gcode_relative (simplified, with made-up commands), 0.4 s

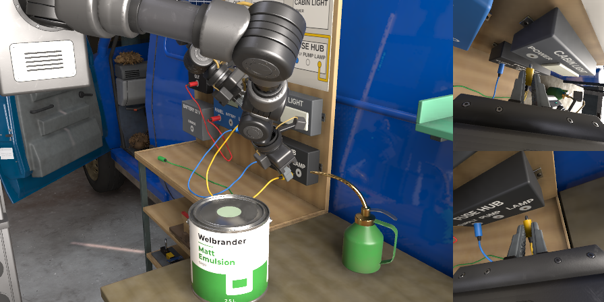R 562 -289 944, 57 20 -80, 0 -97 -24, 12. L 565 -161 1073, 56 -46 -69, 0 -83 56, 12. Base. Camera -139 -1157 1387, 49 81 -33, 85 -52 -1

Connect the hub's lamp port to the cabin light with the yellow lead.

T1 G91 G1 X9.4 Y-0.6 Z-1.5 A0.0 B0.0 C0.0 S0.2
T2 G91 G1 X10.2 Y0.7 Z-0.3 A0.0 B0.0 C0.0 S0.0
